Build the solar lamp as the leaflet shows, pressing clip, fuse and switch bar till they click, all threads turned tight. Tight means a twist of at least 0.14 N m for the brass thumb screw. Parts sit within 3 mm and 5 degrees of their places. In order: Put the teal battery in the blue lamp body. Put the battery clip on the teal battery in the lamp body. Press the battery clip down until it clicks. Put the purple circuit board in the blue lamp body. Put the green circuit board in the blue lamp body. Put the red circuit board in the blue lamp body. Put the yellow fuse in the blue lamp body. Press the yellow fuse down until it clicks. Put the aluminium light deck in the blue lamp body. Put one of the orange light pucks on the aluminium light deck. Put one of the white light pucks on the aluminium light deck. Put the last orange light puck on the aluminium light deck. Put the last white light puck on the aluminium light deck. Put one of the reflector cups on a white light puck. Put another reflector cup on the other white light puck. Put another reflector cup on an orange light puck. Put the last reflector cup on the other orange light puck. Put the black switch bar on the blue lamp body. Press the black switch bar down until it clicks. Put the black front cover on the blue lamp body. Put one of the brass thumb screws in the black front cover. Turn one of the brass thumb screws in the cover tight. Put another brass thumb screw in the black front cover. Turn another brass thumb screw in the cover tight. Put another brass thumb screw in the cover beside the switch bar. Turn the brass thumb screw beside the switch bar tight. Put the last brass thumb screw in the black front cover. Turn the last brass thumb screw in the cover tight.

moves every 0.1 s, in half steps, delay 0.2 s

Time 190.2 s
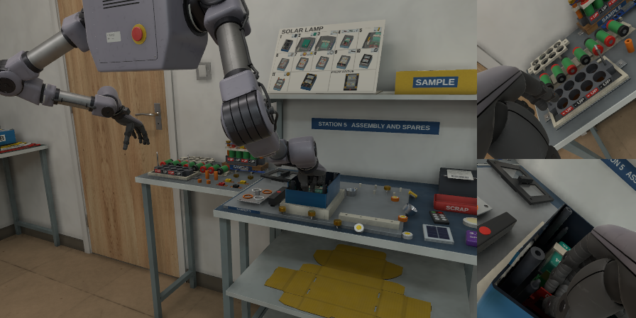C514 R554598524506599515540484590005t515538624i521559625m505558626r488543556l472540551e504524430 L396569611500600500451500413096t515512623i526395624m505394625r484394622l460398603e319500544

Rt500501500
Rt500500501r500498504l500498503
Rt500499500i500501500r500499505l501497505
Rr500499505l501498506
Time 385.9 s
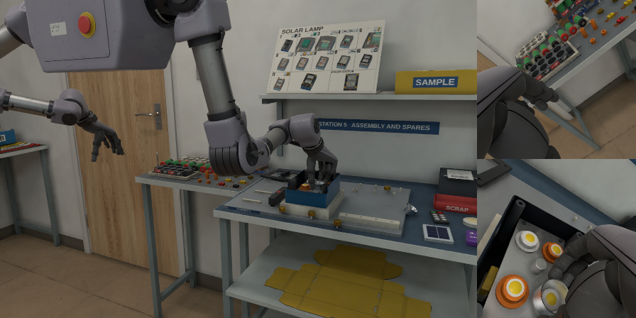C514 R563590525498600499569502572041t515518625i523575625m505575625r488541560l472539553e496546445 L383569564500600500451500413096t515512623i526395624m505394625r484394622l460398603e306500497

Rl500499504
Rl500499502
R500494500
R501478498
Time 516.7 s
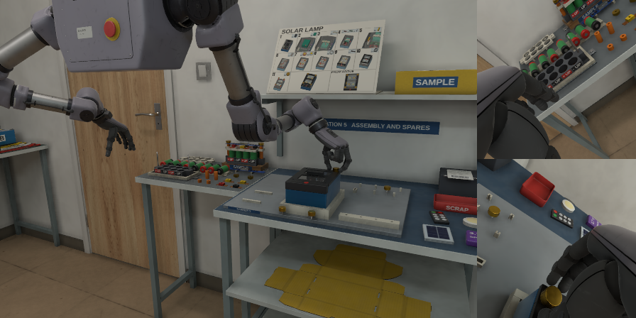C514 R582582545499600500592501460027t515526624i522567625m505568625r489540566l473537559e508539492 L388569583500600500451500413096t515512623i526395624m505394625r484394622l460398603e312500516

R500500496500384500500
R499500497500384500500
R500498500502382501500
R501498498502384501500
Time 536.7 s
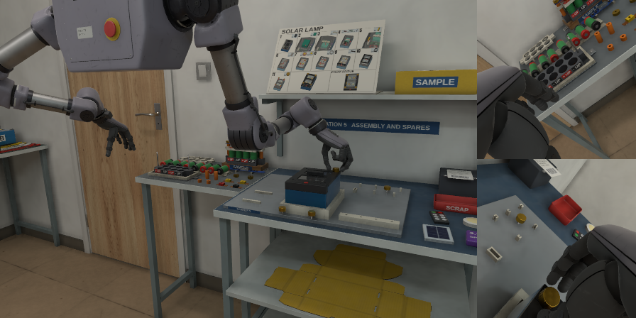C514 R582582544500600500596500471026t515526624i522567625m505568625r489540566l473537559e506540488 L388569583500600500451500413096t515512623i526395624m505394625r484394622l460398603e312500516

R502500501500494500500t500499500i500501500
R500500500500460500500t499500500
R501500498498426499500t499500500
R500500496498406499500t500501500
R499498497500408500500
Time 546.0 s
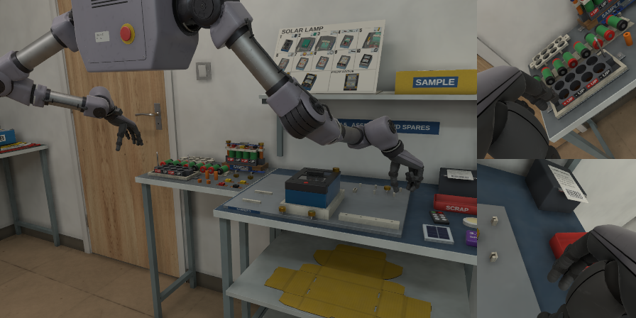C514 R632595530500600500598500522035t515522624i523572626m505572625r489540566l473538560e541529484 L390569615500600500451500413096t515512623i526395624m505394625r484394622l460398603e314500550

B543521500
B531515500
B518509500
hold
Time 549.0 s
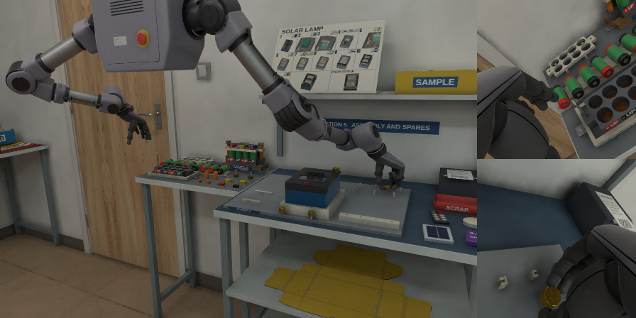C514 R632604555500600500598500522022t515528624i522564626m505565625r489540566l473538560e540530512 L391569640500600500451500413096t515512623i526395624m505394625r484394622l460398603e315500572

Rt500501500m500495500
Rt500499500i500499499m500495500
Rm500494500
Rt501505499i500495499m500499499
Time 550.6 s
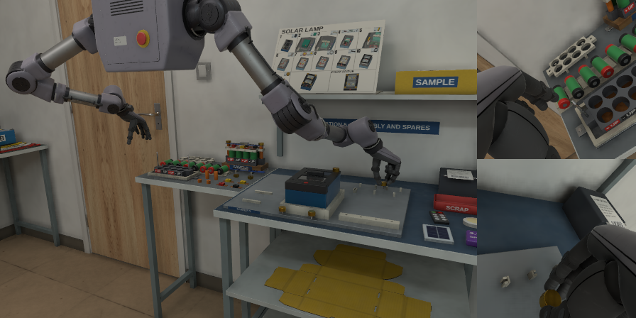C514 R626597555501600500598499520014t514529624i521559626m505558625r488541557l473539553e537531502 L392569640500600500451500413096t515512623i526395624m505394625r484394622l460398603e315500572

R402464505501508503500i499487495r500501499
R403462504500508500500r500502499
R401462503500508500500l500501499
R401464503501508503500
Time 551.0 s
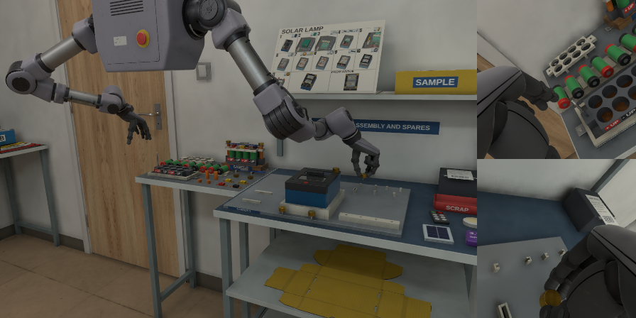C514 R606589556501600500599499514014t514529624i521558626m505558625r488542556l472540551e529533489 L392569640500600500451500413096t515512623i526395624m505394625r484394622l460398603e315500572

R403464504501508503500
R404464504499508502500
R402464505499508502500
R400468505499508502500
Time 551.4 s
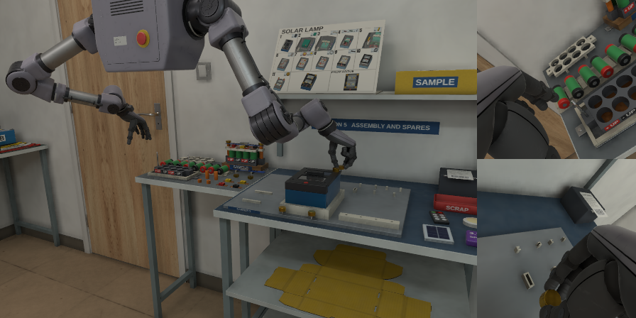C514 R586581556501600500600499508014t514529624i521558626m505558625r488543556l472540551e518536484 L392569640500600500451500413096t515512623i526395624m505394625r484394622l460398603e315500572

R400476505499508502500
R409494504499506502500
R422510504499506502500
R455512500
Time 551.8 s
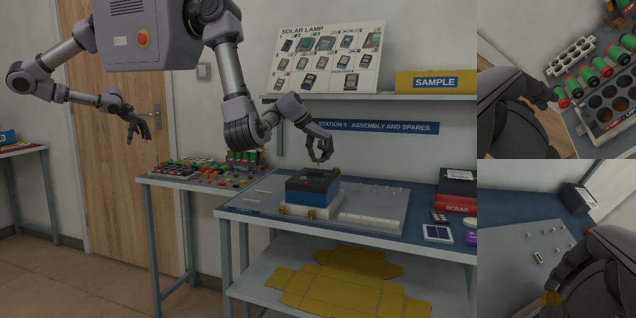C514 R566576557500600500600500503014t514529624i521558626m505558625r488543556l472540551e497542488 L391569640500600500451500413096t515512623i526395624m505394625r484394622l460398603e315500572

R482506500
hold
hold
hold
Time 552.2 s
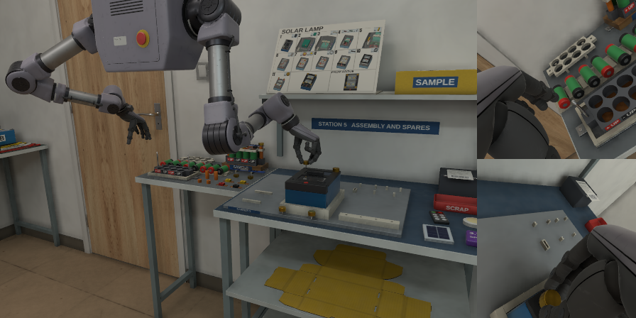C514 R560578557500600499600500501014t514529624i521558626m505558625r488543556l472540551e489543490 L392569640500600500451500413096t515512623i526395624m505394625r484394622l460398603e315500572

R501504503502500501500
R504506502503500499500
R502506501
hold
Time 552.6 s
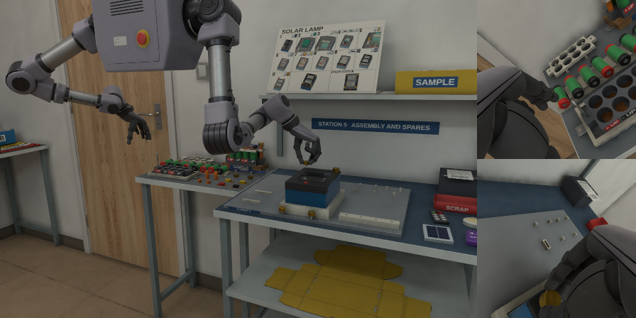C514 R560579557500600500600500501014t514529624i521558626m505558625r488543556l472540551e489543490 L392569640500600500451500413096t515512623i526395624m505394625r484394622l460398603e315500572

R500504500
R500508500
R500510500
R500510500
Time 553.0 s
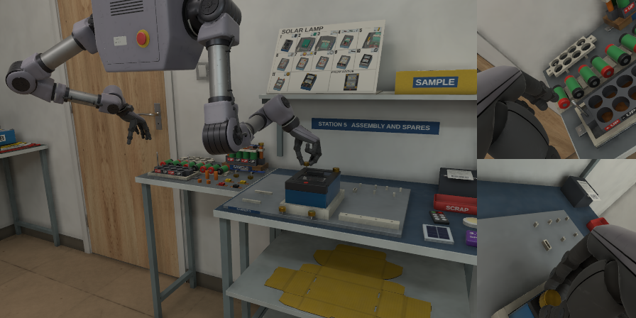C514 R561580557500600500600500501014t514529624i521558626m505558625r488543556l472540551e489543490 L392569640500600500451500413096t515512623i526395624m505394625r484394622l460398603e315500572

R500510500
R500510500
R500500500
hold
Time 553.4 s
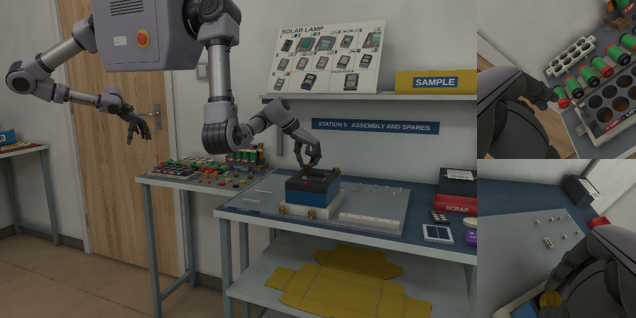C514 R561581557500600501600500501014t514529624i521558626m505558625r488543556l472540551e488543490 L392569640500600500451500413096t515512623i526395624m505394625r484394622l460398603e315500572

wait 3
Rt504520494i499487495m500494497
hold
hold
Rt503519494
R501500498500518500500
R501500498500548500500
R500500500500552500500t503518495i499488495m500495498
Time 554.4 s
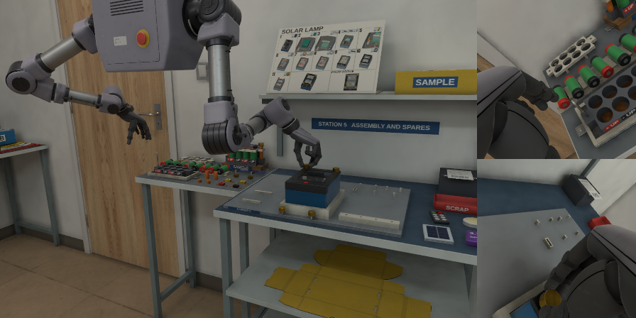C514 R560581557500600501600500501014t515529624i521558626m505558625r488543556l472540551e488543491 L392569640500600500451500413096t515512623i526395624m505394625r484394622l460398603e315500572

R500500500498530499500
R501500498498526499500
R501500498500548500500
R500500500500550500500
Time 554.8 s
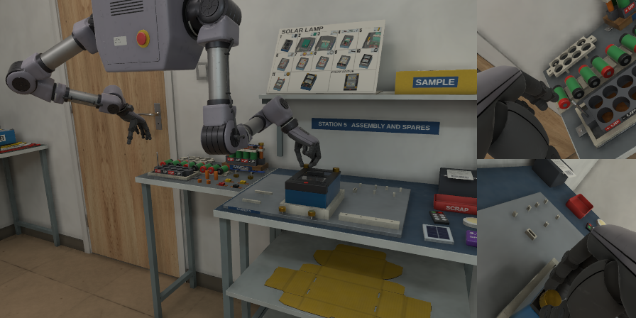C514 R561581557500600500596500473014t515529624i521558625m505558625r488543556l472540551e487546500 L392569640500600500451500413096t515512623i526395624m505394625r484394622l460398603e315500572

R501500498500530500500
R501500498500526500500
R501500498500548500500t503516495i499488496m500495498
R499500502498550499500t501508498i500494498m500498499
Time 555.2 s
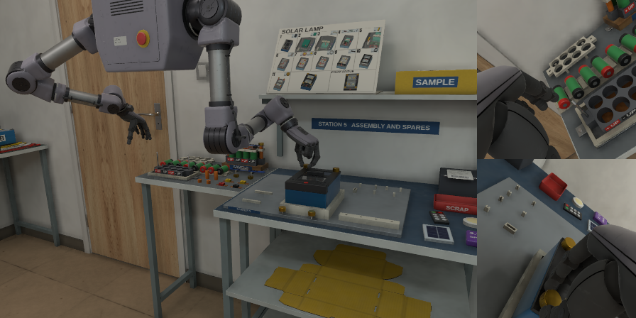C514 R561581557500600501585500448014t515529624i521558625m505558625r488543556l472540551e489547507 L391569640500600500451500413096t515512623i526395624m505394625r484394622l460398603e315500572

R496498503497528501500t499500500i500501500m500501500
R494498504499480502500t500499500
R496498503499432502500
R496500500500400500500t500498500i500499499m500500499
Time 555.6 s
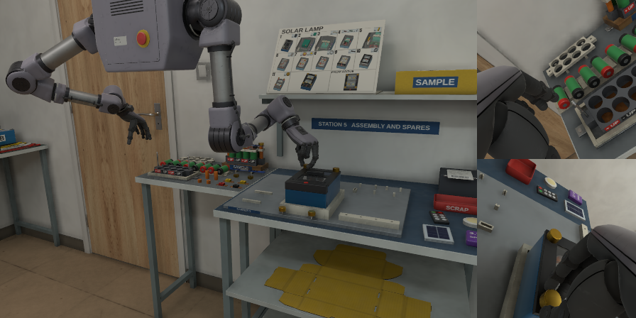C514 R560581557500600500570500428017t514529624i522561626m505560626r488543556l472540551e490547512 L392569640500600500451500413096t515512623i526395624m505394625r484394622l460398603e315500572

R498500499500388500500t500498500i500499499m500501499
R498500499503386499500t500495500i500503499m500506500r500499501l500500501
R498498499503388499500t501496500i501506499m500509500r500498505l500499504
R498498499503386499500t501498500i501507499m500506500r500497506l501497505
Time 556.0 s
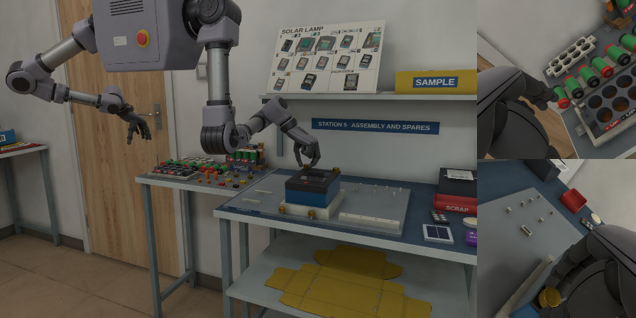C514 R560581557500600499599500488020t514527624i522563626m505561625r488543556l472540551e487544492 L392569640500600500451500413096t515512623i526395624m505394625r484394622l460398603e315499572

R500498500502386501500t501501500i500504500r500498507l501498506
R500498500502388501500i500501500r500499505l500499505
R500498500502390501500r500500504
R498498499502390501500t500501500i500499500l500500502
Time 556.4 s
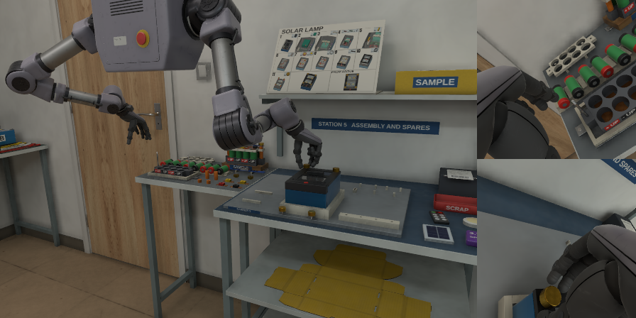C514 R560581557500600499578500562029t515525624i522569625m505568625r489540563l473538557e508528466 L391569640500600500451500413096t515512623i526395624m505394625r484394622l460398603e315499572

R498498499502390501500
R500498500502398501500r500500501
R502500501501404503500
R502500501501410503500
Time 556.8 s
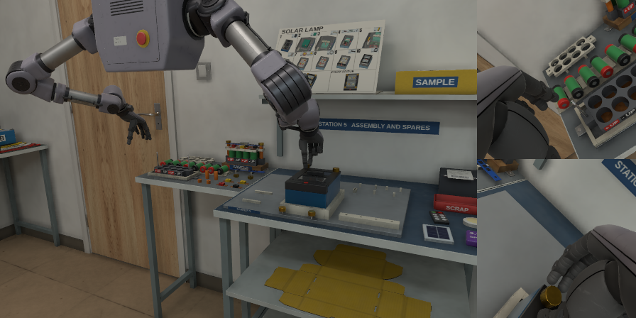C514 R560581556501600499513501599028t515526624i522568625m505568625r489540565l473538559e538503459 L392569640500600500451500413096t515512623i526395624m505394625r484394622l460398603e315499572

R502498501501408503500
R500498500500404500500
R498496504501398503500
R498498504501392503500
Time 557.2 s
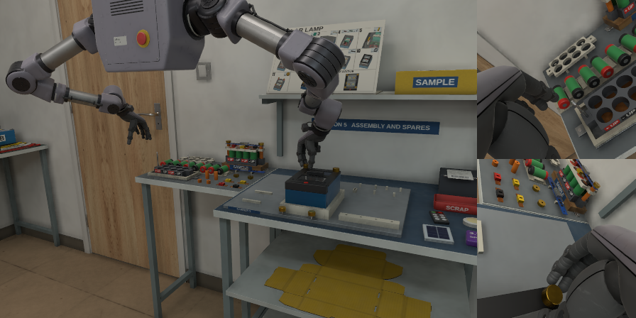C514 R560582556501600499451501587027t515526624i522568625m505568625r489540566l473538559e549501468 L392569640500600500451500413096t515512623i526395624m505394625r484394622l460398603e315500572

R498498504501388503500t500504500i500497500m500496500
R500498504499388502500t500505500i500496500m500495500
R499498502497418501500
Rt500504500i500496500m500495500
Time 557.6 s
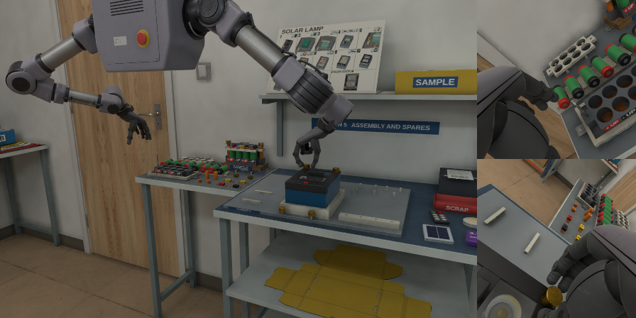C514 R560581556500600501405500531024t515527624i522567625m505566625r489540566l473538559e543522487 L392569640500600500451500413096t515512623i526395624m505394625r484394622l460398603e315500572

R501500498498522499500t500504500i500496500m500495500
R501500498500572500500t500499500i500496500m500495500
R499500497500602500500t500502499i500500499m500499499
R499500497500610500500t501508498i500497499m500496498r500500499l500500499
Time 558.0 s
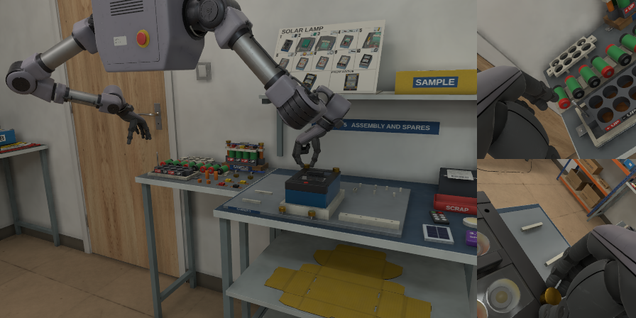C514 R560581557500600500402500518017t515531625i522563625m505562626r489540566l473538559e543521486 L391569640500600500451500413096t515512623i526395624m505394625r484394622l460398603e315500572

R501500498502606501500t501515495i500495498m500493496r500500497l500500497
R500500500503602499500t502517495i499492498m500490496
R500500500503598499500t501515495r500500497
R499498502503594499500m500489496r500500497l500500498
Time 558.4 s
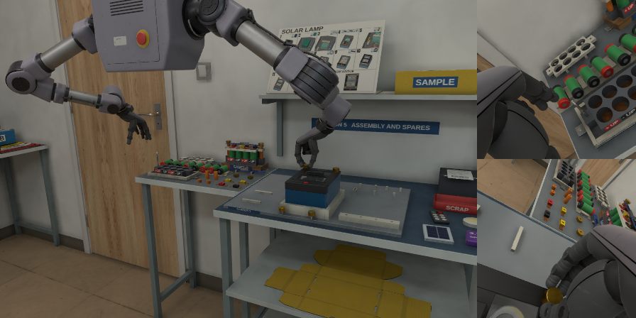C514 R560581556500600499440501580015t515533624i522563625m505563626r489540564l473538557e548501468 L391569640500600500451500413096t515512623i526395624m505394625r484394622l460398603e315499572

R499498502503590499500l500500498
R497498501503596499500r500500497l500500498
R499498502503600499500r500500497l500501498
R499498502501606498500
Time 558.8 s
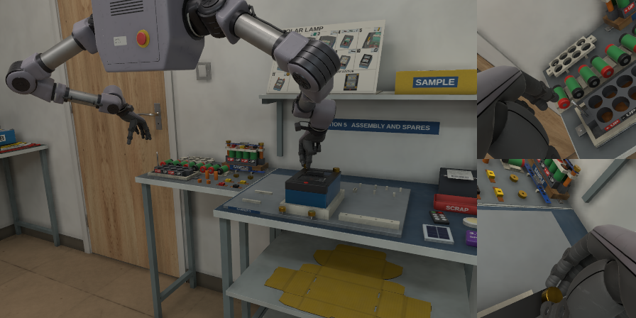C514 R560581556500600499502501600014t515533624i522562625m505563626r489540561l473538555e537504459 L391569640500600500451500413096t515512623i526395624m505394625r484394622l460398603e315500572

R499498502501610498500r500501497l500501498
R502498501501612498500
R502498501499612497500
R502498501498610499500r500501499l500501498
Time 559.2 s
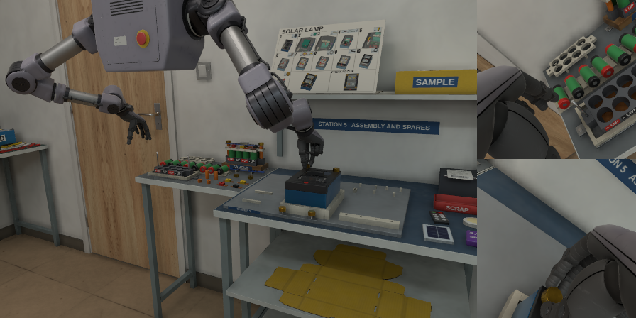C514 R559581557500600500570500571014t515533624i522562625m505563626r488541557l473539553e506529467 L391569640500600500451500413096t515512623i526395624m505394625r484394622l460398603e315500572

R500498500498608499500
R501498498498610499500
R501498498498610499500t501512496i499493498m500492496r500501500
R503498499497610501500t500505498i500497499m500496498
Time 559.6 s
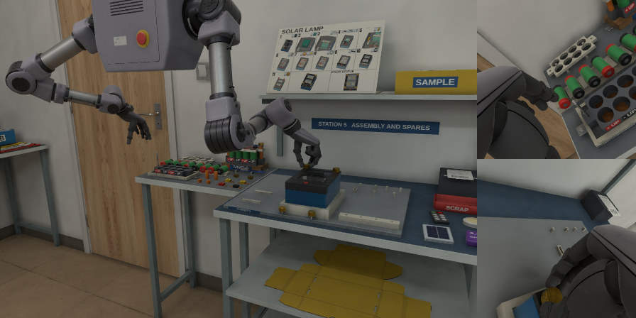C514 R559581557500600501600500501014t515533624i522562625m505562626r488542556l472540551e487544493 L391569640500600500451500413096t515512623i526395624m505394625r484394622l460398603e315500572

R503498499497608501500t499500500i500501500m500501500r500499500
R501498498498576499500t499500500r500499500
R499498497498530499500t501500500i500501500m500501500
R499500497499472502500t501500500i500501500m500501500
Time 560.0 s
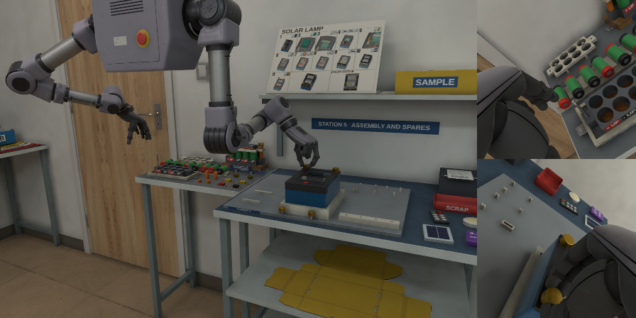C514 R560581557500600500573500432017t514531624i522563625m505563626r488542556l472540551e490547513 L392569640500600500451500413096t515512623i526395624m505394625r484394622l460398603e315500572

R501502498499426502500t501499500i500503500m500502500
R499500497500430500500t500496500i500505500m500504500
R499500497501466498500i500503500
R501498503501490498500i500501500r500500501l500500501
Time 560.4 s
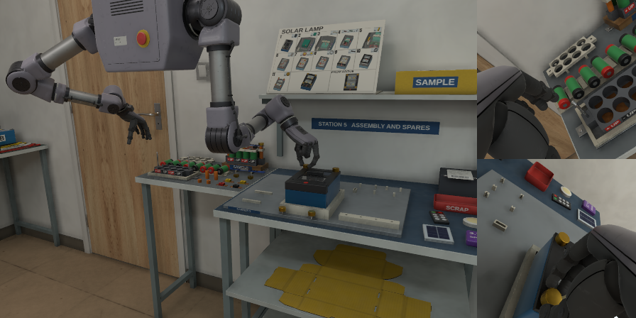C514 R560581557500600500588500452020t515530624i522565625m505565626r488542556l472540551e487547505 L391569640500600500451500413096t515512623i526395624m505394625r484394622l460398603e315500572

Rr500499505l500499504
Rt500499500l501498506
R501502498500498500500i500501500r500499506l501498506
R501502498500466500500r500499505l500499504
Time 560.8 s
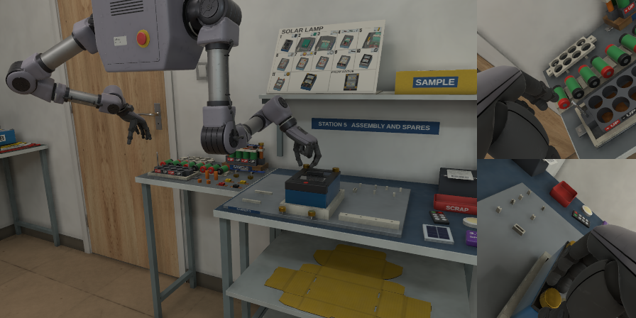C514 R560581557500600500591500459025t515527624i522567625m505568626r488541559l472539553e486546504 L391569640500600500451500413096t515512623i526395624m505394625r484394622l460398603e315500572

R501500498500424500500m500500499r500500504l500500503
R498500495500396500500r500500503l500500502
R499498497500390500500
R500498500500390500500
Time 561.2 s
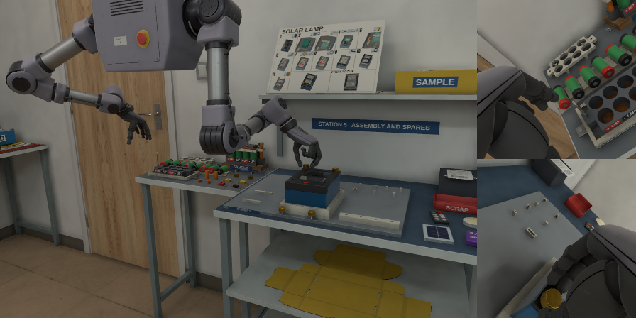C514 R560581557500600500600500493027t515526624i522568625m505568625r489540565l473538558e488543490 L391569640500600500451500413096t515512623i526395624m505394625r484394622l460398603e315499572

R500498500502386501500
R499500497502388501500
R499500497502390501500
R500498500502392501500
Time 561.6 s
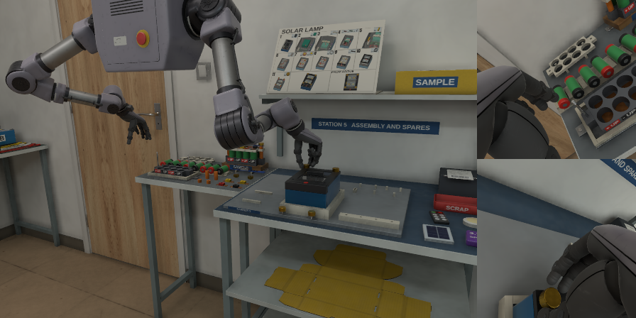C514 R560581557501600499575500566027t515526624i522568625m505568625r489540566l473538559e509527465 L391569640500600500451500413096t515512623i526395624m505394625r484394622l460398603e315499572

R500498500501392503500
R503500499501400503500
R502500501501406503500
R503500499499408502500
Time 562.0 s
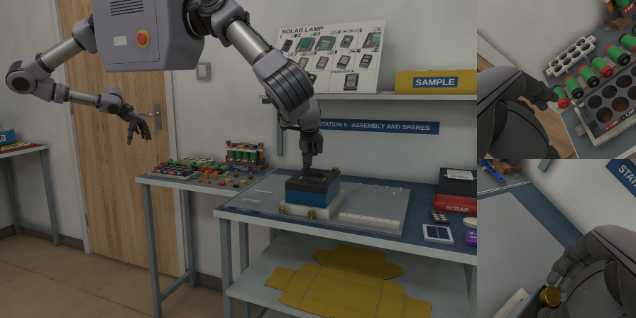C514 R560581556501600499510501599027t515526624i522568625m505568625r489540566l473538559e539503460 L392569640500600500451500413096t515512623i526395624m505394625r484394622l460398603e315499572

R502498501499408502500
R501496503501404503500
R498496504501396503500
R499498502501390503500t500501500m500499500
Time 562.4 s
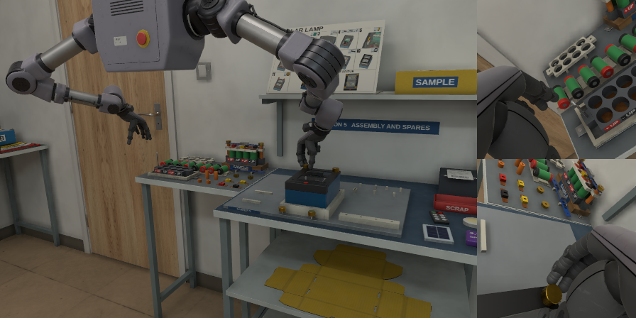C514 R560582556501600499449501586027t515526624i522568625m505568625r489540566l473538559e548502469 L392569640500600500451500413096t515512623i526395624m505394625r484394622l460398603e315500572

R499498502499388502500t500504500i500496500m500496500
R499498502499392502500
R500498504497428501500t500504500i500496500m500496500
R499500502497472501500t500504500i500496500m500496500
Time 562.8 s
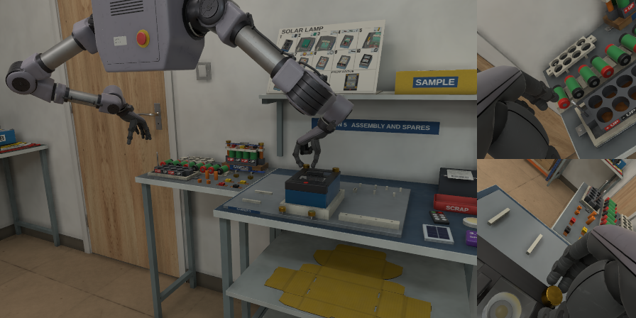C514 R560581556500600501404500527023t515528624i522566625m505566625r489540566l473538559e543522488 L391569640500600500451500413096t515512623i526395624m505394625r484394622l460398603e315500572

R502500496497532501500i500498500m500496500
R500500496498578499500t500499500i500501500m500496500
R500500496500604500500t501503499i500498499m500499499
R499500497500610500500t501509497i500495498m500495497r500500498l500500498
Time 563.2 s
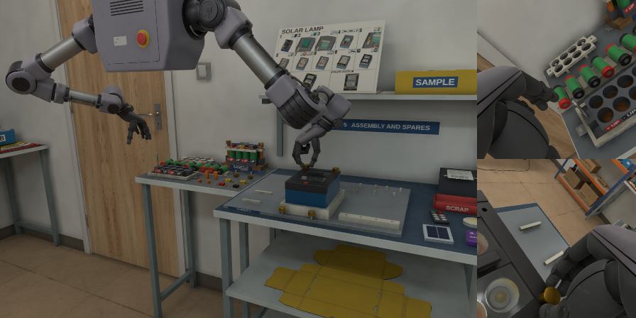C514 R560581557500600500402500522017t515531624i522564625m505562625r489540566l473538559e544520485 L391569640500600500451500413096t515512623i526395624m505394625r484394622l460398603e315500572

R501500498500608500500t501516495i499492498m500492496r500500497
R500500500503604499500t501515495i499492498m500491496l500500497
R500500500503596499500i499491498r500500497
R499498502503592499500r500500497l500500498
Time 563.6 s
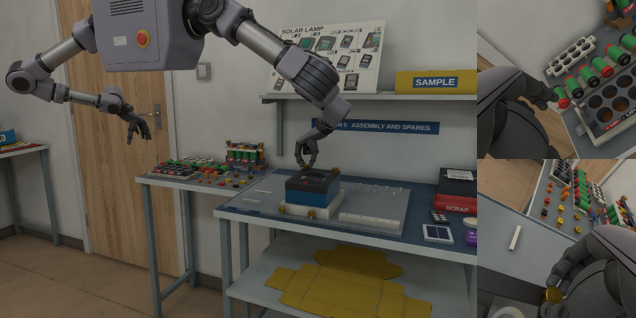C514 R560581556500600498443501582014t515534623i522563625m505563625r489540564l473538558e548500468 L391569640500600500451500413096t515512623i526395624m505394625r484394622l460398603e315499572

R499498502503590499500l500500498
R499498502503596499500r500500497l500500498
R499498502503602499500
R501498503501608498500r500501497l500501498
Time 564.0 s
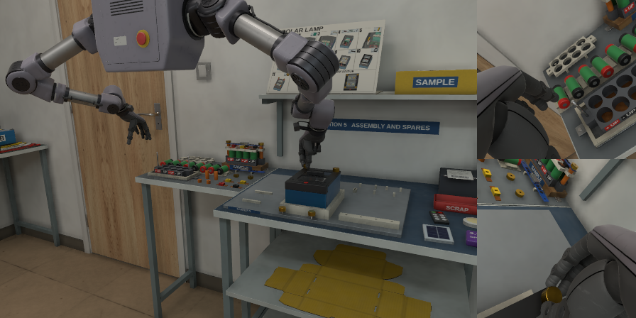C514 R560581556500600499505501600014t515534623i522563625m505563625r489540561l473538555e536505459 L391569640500600500451500413096t515512623i526395624m505394625r484394622l460398603e315500572

R501498503501610498500
R501498503501612498500
R502498501498612499500m500492497r500501498l500501498
R502498501498612499500
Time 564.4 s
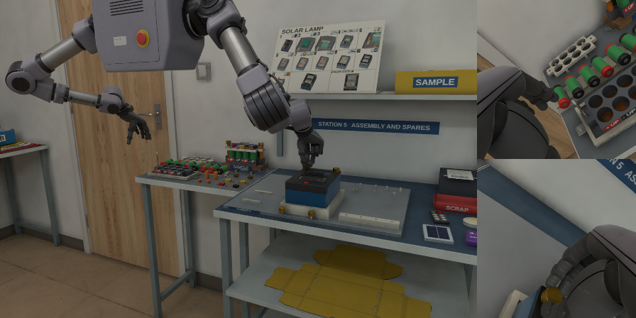C514 R560581557500600501572500570014t515533623i522563625m505563625r488541558l473539553e505530467 L391569640500600500451500413096t515512623i526395624m505394625r484394622l460398603e315500572

R502498501498612499500
R500498500498612499500
R500498500498610499500t501511497i500494498m500494498r500501500l500501500
R502498501497610501500t500504499i500498499m500498499
